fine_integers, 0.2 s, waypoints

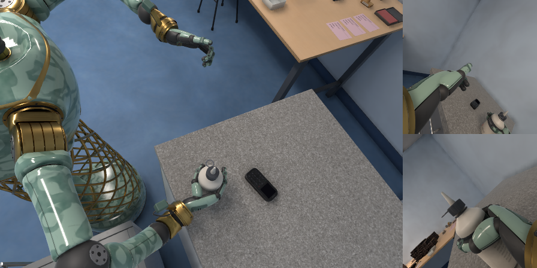R 388 -313 946, 57 82 1, 82 -57 0, 33, tips 14 16 103, 17 69 107, 4 53 104. L 428 -85 1081, -27 -95 -16, -96 27 2, 0, tips 54 -80 67, 20 -68 88, 4 -71 93. Camera 233 -466 1535, 26 39 -88, 91 -42 9
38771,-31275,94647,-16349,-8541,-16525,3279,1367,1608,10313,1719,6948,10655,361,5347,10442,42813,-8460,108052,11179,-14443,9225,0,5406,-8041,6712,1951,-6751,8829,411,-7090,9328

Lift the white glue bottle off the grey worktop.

38782,-31189,94843,-16322,-8568,-16491,1698,1536,4531,9554,1671,5291,10538,379,3802,9729,42851,-8621,107851,11141,-14373,9234,0,5426,-8117,6635,1953,-6737,8824,409,-7082,9323
